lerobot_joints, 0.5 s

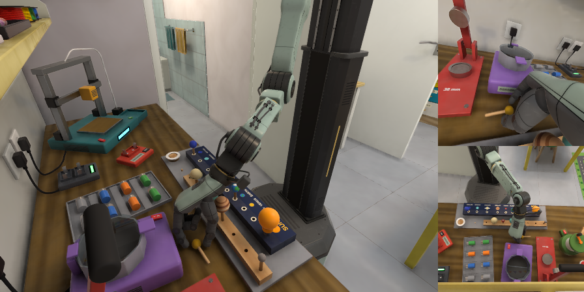R joints -42 24 65 -29 -58 77, 629 415 23, 11 32 -94, 94 -34 0, 18, tips 20 30 149, 20 82 150, 8 52 89, -14 48 80. Torso joints 694. Camera 711 796 520, -32 -80 -51, -92 38 -2
{"j1.pos": -42.4, "j2.pos": 24.4, "j3.pos": 64.9, "j4.pos": -28.6, "j5.pos": -58.1, "j6.pos": 77.5, "grip.pos": 16, "thumb_x.pos": 19.5, "thumb_y.pos": 29.9, "thumb_z.pos": 149.1, "index_x.pos": 20.0, "index_y.pos": 82.0, "index_z.pos": 150.3, "middle_x.pos": 8.2, "middle_y.pos": 52.5, "middle_z.pos": 89.3, "ring_x.pos": -13.5, "ring_y.pos": 48.5, "ring_z.pos": 79.8, "t1.pos": 694.1}

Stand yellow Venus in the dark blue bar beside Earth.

{"j1.pos": -42.3, "j2.pos": 24.3, "j3.pos": 64.1, "j4.pos": -28.9, "j5.pos": -57.3, "j6.pos": 78.0, "grip.pos": 16, "thumb_x.pos": 19.7, "thumb_y.pos": 30.6, "thumb_z.pos": 148.9, "index_x.pos": 19.8, "index_y.pos": 82.2, "index_z.pos": 150.3, "middle_x.pos": 8.2, "middle_y.pos": 52.5, "middle_z.pos": 88.5, "ring_x.pos": -13.5, "ring_y.pos": 48.6, "ring_z.pos": 79.5, "t1.pos": 694.0}
